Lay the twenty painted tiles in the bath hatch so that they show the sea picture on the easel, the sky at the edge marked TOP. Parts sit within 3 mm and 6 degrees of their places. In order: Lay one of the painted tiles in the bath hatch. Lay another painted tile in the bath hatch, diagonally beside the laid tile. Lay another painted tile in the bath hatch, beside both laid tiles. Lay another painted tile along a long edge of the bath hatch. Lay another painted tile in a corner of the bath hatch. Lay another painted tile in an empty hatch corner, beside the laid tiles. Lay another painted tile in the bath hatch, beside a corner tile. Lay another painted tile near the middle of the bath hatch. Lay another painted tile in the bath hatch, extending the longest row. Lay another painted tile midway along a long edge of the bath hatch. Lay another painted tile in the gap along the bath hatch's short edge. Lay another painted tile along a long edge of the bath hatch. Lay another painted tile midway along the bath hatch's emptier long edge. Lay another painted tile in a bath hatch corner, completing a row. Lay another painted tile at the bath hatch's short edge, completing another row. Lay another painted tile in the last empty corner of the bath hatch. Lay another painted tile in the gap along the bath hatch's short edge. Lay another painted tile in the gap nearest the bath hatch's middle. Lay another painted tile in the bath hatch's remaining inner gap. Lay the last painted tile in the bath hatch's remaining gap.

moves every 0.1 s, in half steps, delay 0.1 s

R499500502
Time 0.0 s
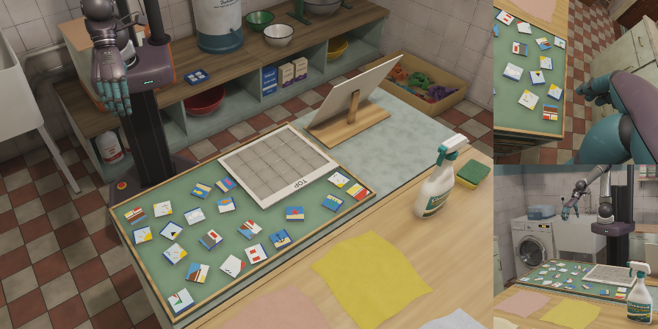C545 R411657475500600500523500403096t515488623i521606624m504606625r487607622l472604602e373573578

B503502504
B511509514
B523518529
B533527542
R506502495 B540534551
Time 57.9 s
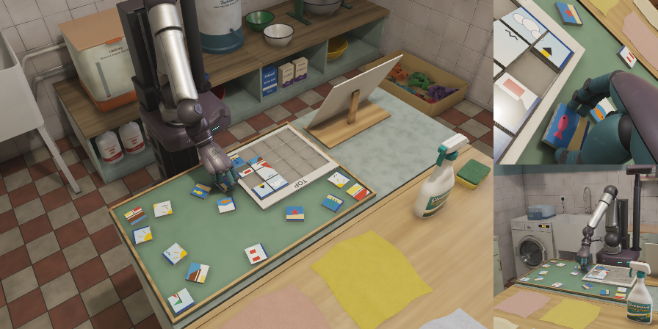C545 R473726461501600498562498422045t515517624i524577625m507577625r490540560l479540554e431618545

R510468493500520500500r500501497l500501498
R516474492500528500500
R519476492498534499500
R520478490497536498500r500501499l500501498
R522484491497536498500
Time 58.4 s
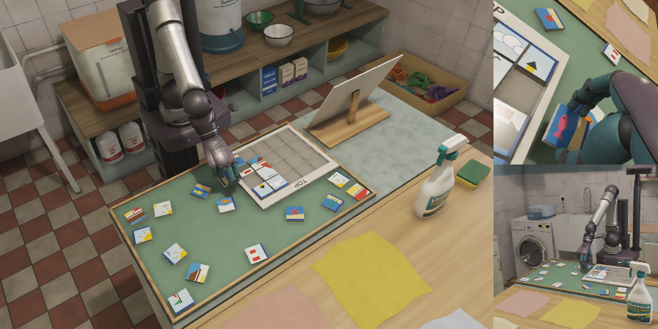C545 R476721460501600498547498412045t515517624i524577625m507577625r490541557l478541552e430618549

R520490493497536498500
R521494496497536500500r500502499
R518494496497538500500
R519494495497538500500
R523494503496548499500
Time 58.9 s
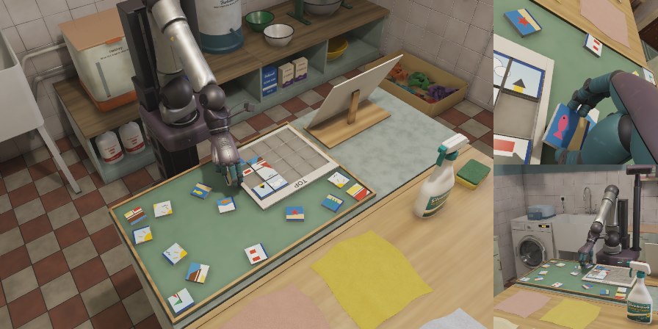C545 R481719459500600496522496403045t515517624i524577625m507577625r490543556l478542550e431618547

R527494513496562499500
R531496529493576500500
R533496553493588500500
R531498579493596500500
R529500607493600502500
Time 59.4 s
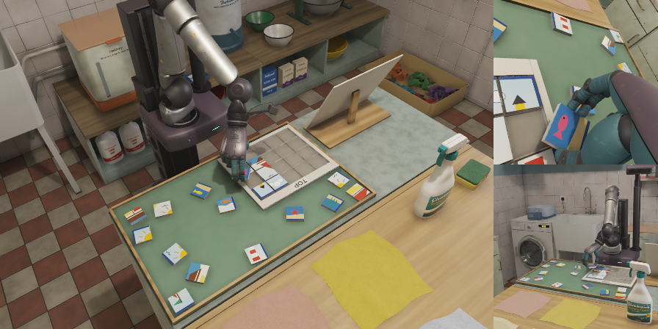C545 R486719464498600494476493403045t515517624i524577625m507577625r490543556l478542550e436619544

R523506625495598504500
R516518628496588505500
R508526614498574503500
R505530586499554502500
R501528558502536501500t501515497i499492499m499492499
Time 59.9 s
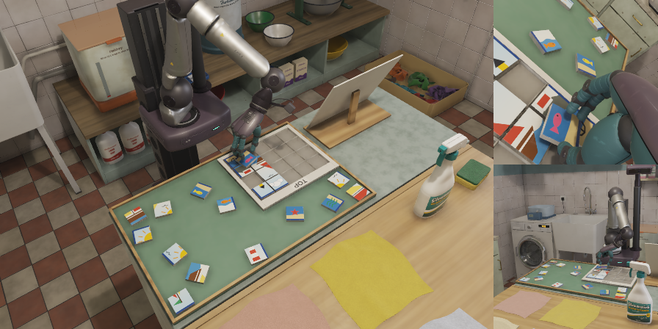C545 R491722489491599492422488439022t516532622i523569624m506569623r490543556l478542550e450621541

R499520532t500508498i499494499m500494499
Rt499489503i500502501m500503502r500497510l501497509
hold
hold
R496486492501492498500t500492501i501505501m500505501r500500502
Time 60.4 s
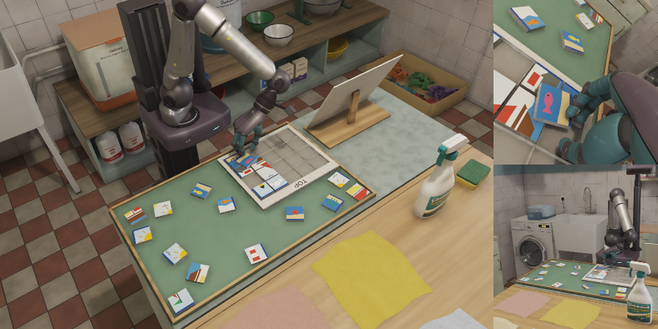C545 R491725493490599494417489445030t515525624i523569625m506570625r490540565l479539559e453622541

R493476482502486497500t500486500i500514500m500513500r500500501
R491476473505478494500i500513500
R490484467506474492500m500509500
R491492463507470490500
R491496463506470492500
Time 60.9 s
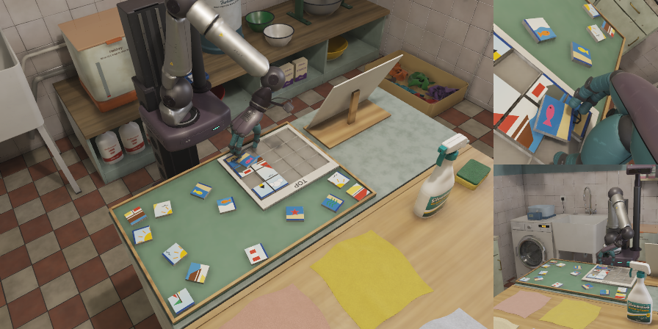C545 R490721488495600496426494433056t515511624i523583625m506583625r490540566l479539559e446620542

R492496471505474494500
R493496480504482495500
hold
hold
hold
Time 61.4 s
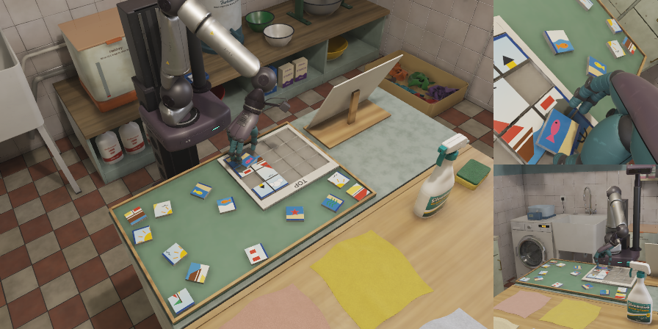C545 R489721484499600499435498424057t515511624i523583625m506583625r490540566l479539559e443619543

hold
R496510499
R496520499499500502500
R496526499
R496524499
R497520500
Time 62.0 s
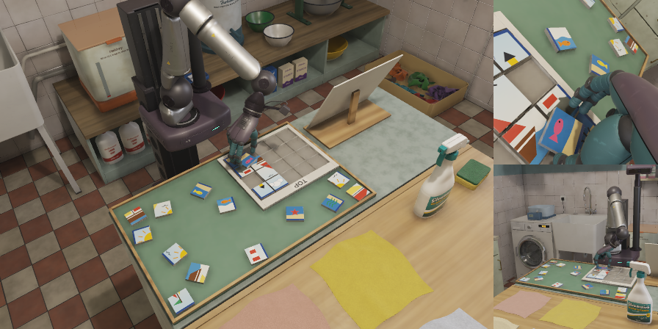C545 R489724484498600498435497424057t515511624i523583625m506583625r490540566l479539559e444620542

R497514500
R498510499
hold
R497500500
Rt500507500i500494500m500494500
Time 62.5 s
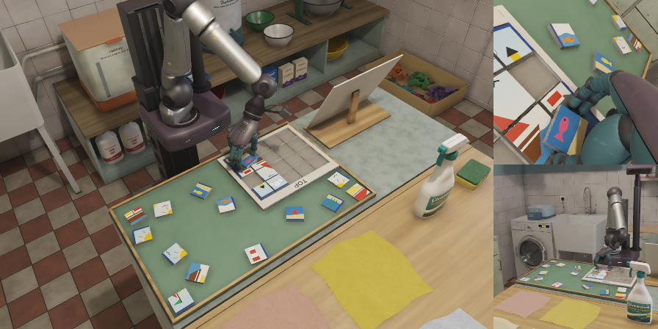C545 R489727483498600498435497424057t515511624i523583625m506583625r490540566l479539559e446620541

Rt500513500i500488500m500488500
Ri500488500m500488500
Rt500504500i500500499m500500499
Rt501512498i499499499m500499498r500500498l500501498
Rt501519497i499496499m500496498r500500497l501500497
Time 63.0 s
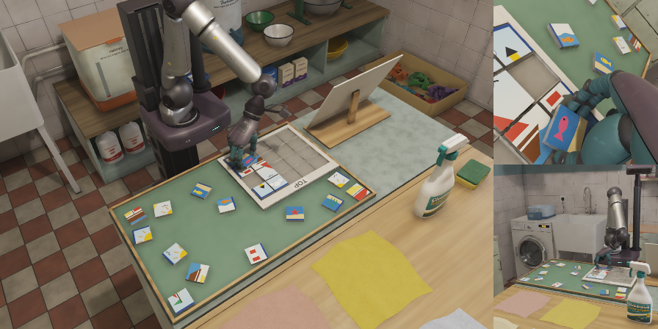C545 R489727484498600498435497424047t515516625i524578625m507578625r490540566l479539559e446620541

Rt501517497i499493499m500493498
R497492500t501517497i500489499m499490498r500500497l501501497
R497482500m499489498r500500497l500500497
R498472499
R499470502r500500497l500500498
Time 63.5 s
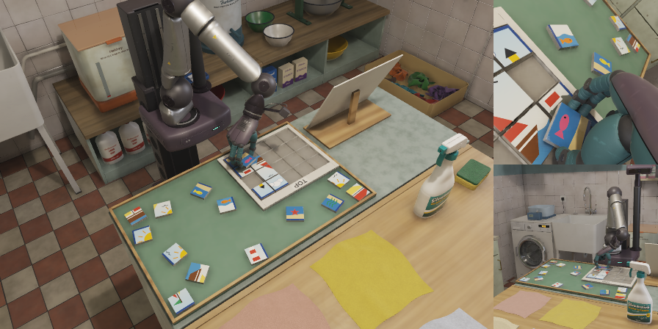C545 R489724484498600498435497424045t515517624i524577625m506577625r491540561l479539554e445620542

R499478504500502500500
R500490510499506502500i499491499m500491498r500501497l500501498
R504494521498516503500
R506494532495526506500
R508498542492534507500r499501499l500501499
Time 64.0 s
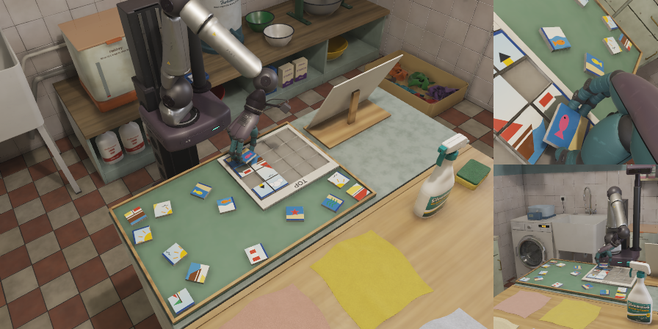C545 R489722486497600497431496428045t515517624i524577626m506577625r491541558l479540552e444620543

R509506544492536507500
R506514538494528505500
R503520525496520505500r500501499l500501499
R500516513
R498508506
